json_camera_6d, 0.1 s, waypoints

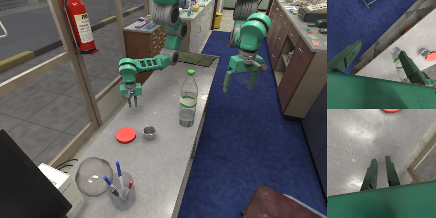R -173 -12 1047, 1 78 63, -97 15 -17, 21. L 321 -91 787, 1 78 63, -98 13 -15, 104. Base. Camera 729, -1 -78 -63
{"right": {"position": [-0.173, -0.012, 1.047], "rotation": [0.231, 0.608, -0.759, -0.973, 0.153, -0.174], "gripper": 0.021}, "left": {"position": [0.321, -0.091, 0.787], "rotation": [0.196, 0.614, -0.765, -0.981, 0.128, -0.148], "gripper": 0.104}, "base": [0.000, 0.000, 0.000]}

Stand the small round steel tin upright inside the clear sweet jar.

{"right": {"position": [-0.172, -0.012, 1.047], "rotation": [0.231, 0.605, -0.762, -0.973, 0.154, -0.173], "gripper": 0.021}, "left": {"position": [0.322, -0.091, 0.786], "rotation": [0.196, 0.613, -0.765, -0.981, 0.130, -0.146], "gripper": 0.104}, "base": [-0.008, -0.039, 0.224]}
